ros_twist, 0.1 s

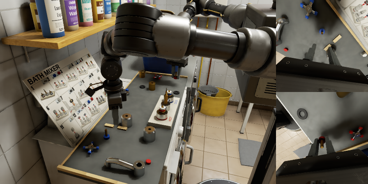R 408 -295 920, 0 0 -100, 96 -27 0, 23. L 562 233 947, 0 0 -100, 49 -87 0, 40. Base. Camera 274 831 1407, 27 -84 -47, -95 -31 -1

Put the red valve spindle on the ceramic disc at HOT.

right_twist: {linear: {x: 0.041, y: 0.218, z: 0.016}, angular: {x: 0.00, y: 0.00, z: 0.00}}
right_gripper: {position: 0.014}
left_twist: {linear: {x: 0.052, y: 0.060, z: -0.024}, angular: {x: 0.00, y: 0.00, z: 0.00}}
left_gripper: {position: 0.038}
cmd_vel: {linear: {x: 0.000, y: 0.000}, angular: {z: 0.00}}
